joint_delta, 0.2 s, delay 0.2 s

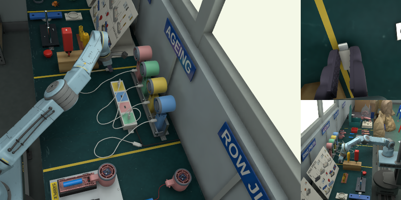R joints -29 68 57 37 142 -97 93, 634 474 29, 31 -1 -95, -6 -100 -1, 15. Torso joints 344. Base. Camera 365 -483 1033, 31 56 -77, 94 -30 16

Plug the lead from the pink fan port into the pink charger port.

R586413503739490579574485
